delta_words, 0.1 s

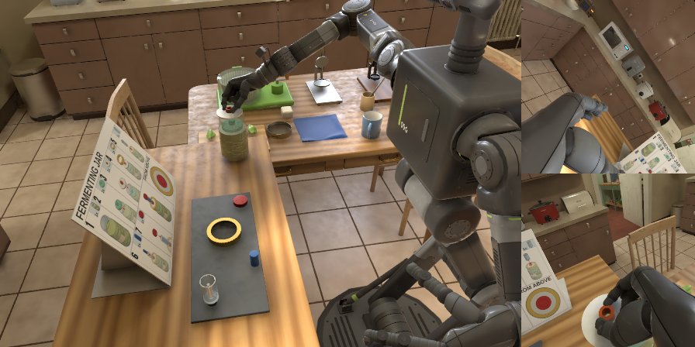R -131 619 1126, -44 67 -59, -80 0 60, 8, tips 16 32 124, 16 64 125, 7 45 63, -10 43 56, -22 42 51. L 156 478 312, -75 9 66, 63 -19 75, 96, tips 15 12 123, 21 -106 124, 4 -106 125, -13 -107 122, -28 -104 102. Base. Camera 1718, -3 62 78, 100 5 0

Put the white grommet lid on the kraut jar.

R right 2 down 7 away 30 cw 3 close 8t501507498i501493498m500500500r500500500l501499501 L tipaway 0 B500500500
